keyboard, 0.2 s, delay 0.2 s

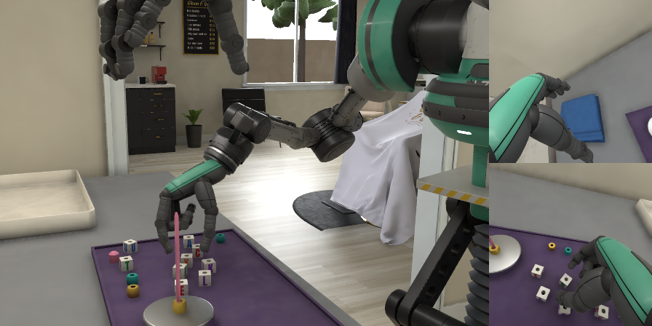R -88 276 718, 5 92 -39, -99 0 -11, 24, tips 15 20 125, 15 74 125, 7 44 74, -10 40 65, -21 39 59. L -55 2 439, 0 100 0, 84 0 53, 96, tips 15 12 123, 21 -106 124, 4 -106 125, -13 -107 122, -28 -104 102. Camera 337, 0 20 98, 100 0 0

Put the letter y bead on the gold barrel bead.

R> f3 w10 x1
